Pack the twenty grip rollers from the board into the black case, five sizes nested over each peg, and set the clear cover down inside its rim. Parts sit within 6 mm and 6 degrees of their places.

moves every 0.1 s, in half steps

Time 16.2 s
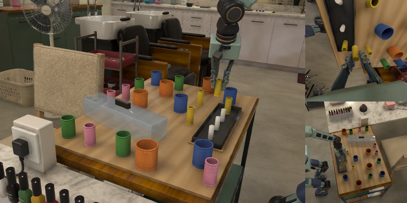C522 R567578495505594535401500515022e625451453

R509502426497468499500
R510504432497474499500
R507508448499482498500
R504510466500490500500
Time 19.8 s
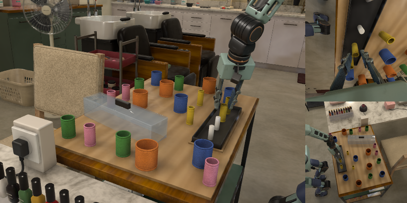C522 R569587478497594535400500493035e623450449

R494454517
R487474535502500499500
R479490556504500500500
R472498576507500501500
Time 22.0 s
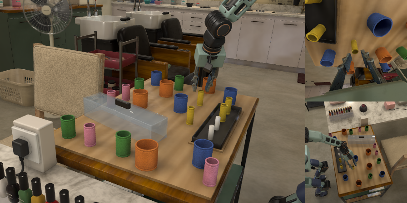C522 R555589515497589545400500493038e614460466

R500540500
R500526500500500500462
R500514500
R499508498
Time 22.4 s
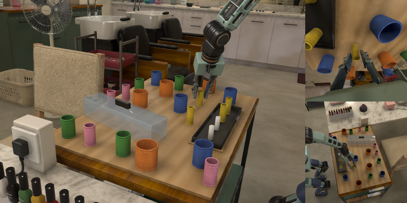C522 R555595515497589545400500493027e610463468

hold
hold
R502476495
R502450487
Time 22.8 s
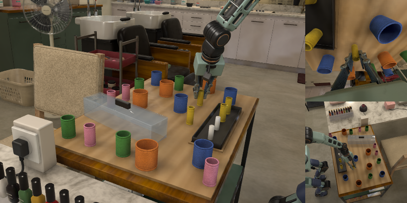C522 R555594515497589545400500493022e611462467

R505432465
R508432440
R508448417e533466449
R510468405e523474452
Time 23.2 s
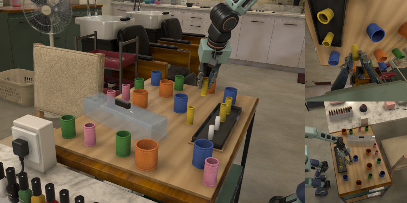C522 R556580503496589545400499493022e619454457

R512484399e515480453
R511492397e508486457
R510498396e503490461
R509502398
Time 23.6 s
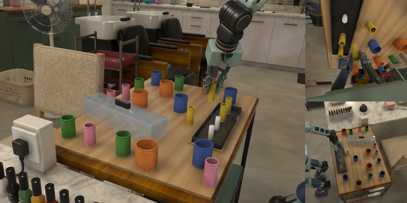C522 R559578481496589545400500493022e621450447

R510504407500502500500
R508506424
R506508446
R503510464
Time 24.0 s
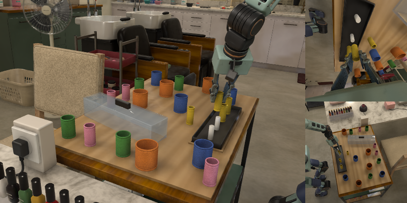C522 R561579464497589546400500493022e620450442

R502512483
R502510495
R500508500
hold
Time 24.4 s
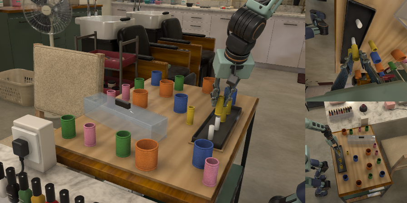C522 R561581462497589545400500494022e619450442

hold
hold
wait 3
R501502497
R502506496
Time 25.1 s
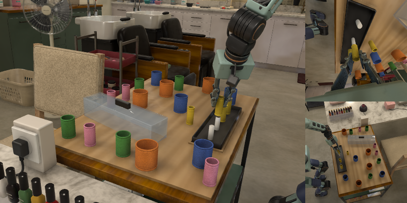C522 R561581462497589545400500494022e618450442

R501508497
R500508500
R500512500
R500516500
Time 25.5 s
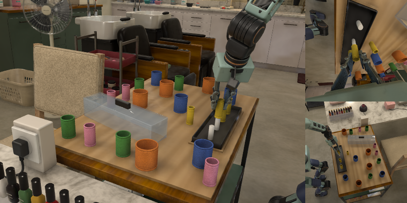C522 R561584461497589545400500494022e617451443

R500526500
R500536500
R500540500
R499536498
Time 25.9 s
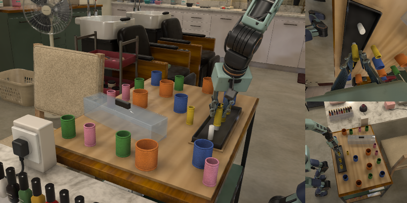C522 R561591461497589545400500494022e610454445

R500524500
R500514500
hold
R500502500
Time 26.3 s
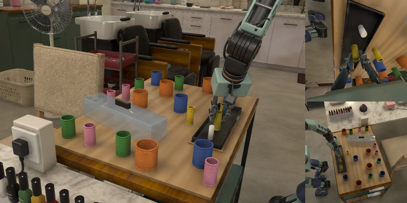C522 R561594461497589545400500494022e607456446

hold
hold
R500500500500500500513
hold
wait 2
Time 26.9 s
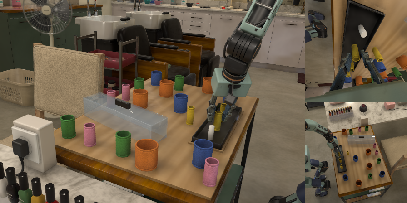C522 R561594461497589545400500494035e607456446

R500488500
R500466500e531484498
R500448500
R500440500
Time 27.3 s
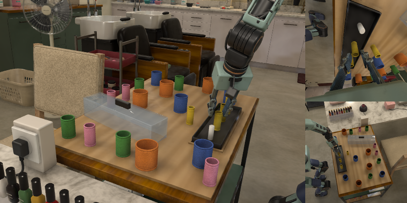C522 R561588461497589545400500493035e613453445

R490452503
R477474513
R458490524
R436496534
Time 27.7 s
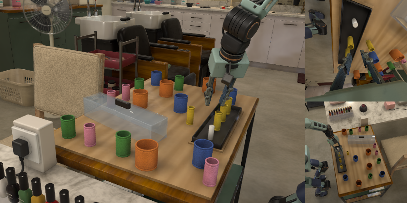C522 R557580464497589545400500493035e616452444

R429500538500500500504
R439502535
R451502528500498500505
R466504517
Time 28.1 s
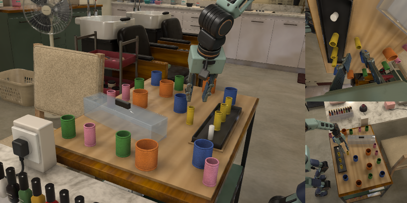C522 R543581471498589545400501493040e608457450

R479506512
R491508505e492508509
R497508502501500502500
R500504500
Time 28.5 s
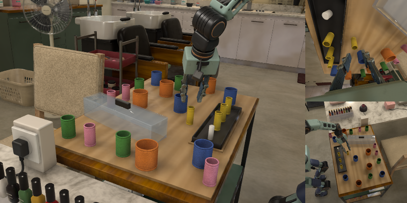C522 R541582473497589545400500493040e606459452

hold
hold
hold
hold
R499516498
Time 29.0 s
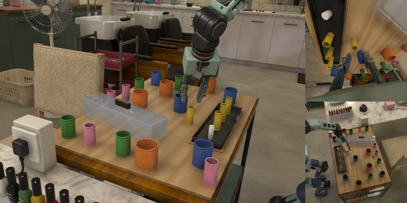C522 R541582472497589545400500493040e606458452

R501534497
R501548497
R502550499
R500540500
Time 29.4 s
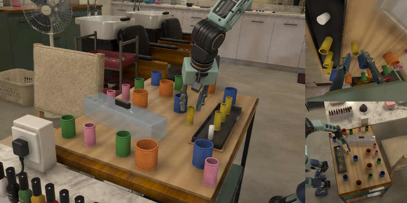C522 R541591472497589545400500493040e600462453

R500528500500500500460
R500514500
R500506500
hold
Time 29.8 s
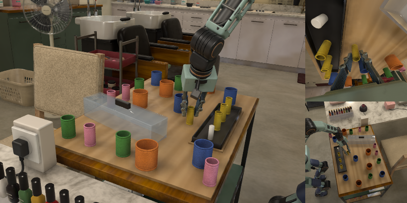C522 R541595472497589545400500493023e597464453

hold
hold
hold
hold
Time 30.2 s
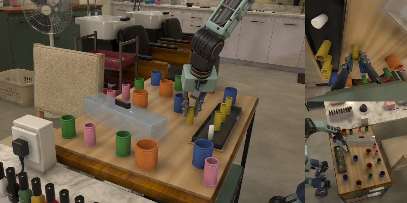C522 R541595472497589545400500493022e597464453

R501474497
R504446491e535472494
R513426474
R522426453
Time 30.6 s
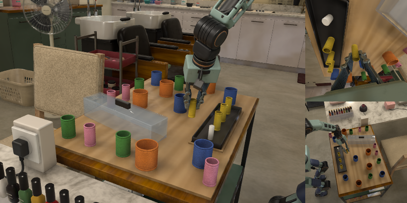C522 R542586470497589545400500493022e604459451

R532448431
R539474416
R539494418
R534502426
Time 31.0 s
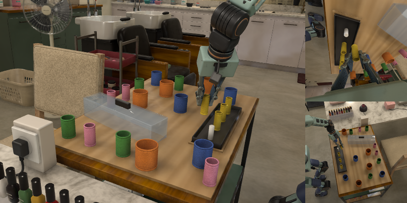C522 R550578453496589546400500493022e611453442

R525508447
R514510467
R506512483
R502512495
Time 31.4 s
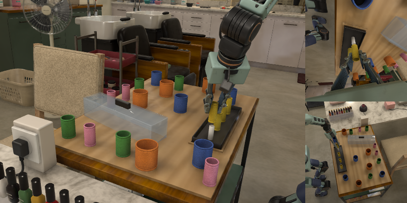C522 R553580445497589545400500493022e610453439

R500508500
hold
hold
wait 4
R502504499
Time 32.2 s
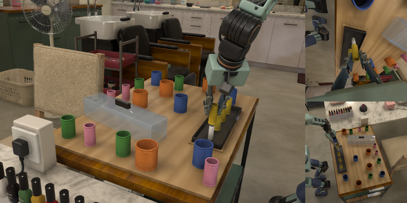C522 R553581445497589545400500493022e610454440

R501508497
R499508498
R500508500
R500512500e492506509
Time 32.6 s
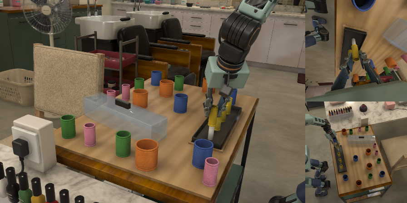C522 R553583445497589545400501493022e608454440

R500516500
R500526500
R500534500
R500538500
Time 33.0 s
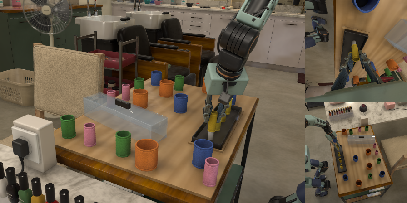C522 R553588445498589545400501493022e604457441

R500536500
R499526498
R500514500
R500506500
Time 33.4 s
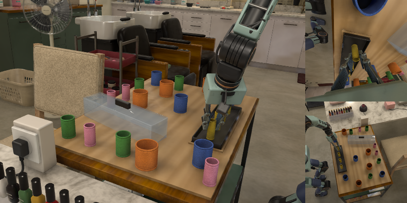C522 R553594445497589545400501493022e599460442

R500502500
hold
hold
R500500500500500500513
hold
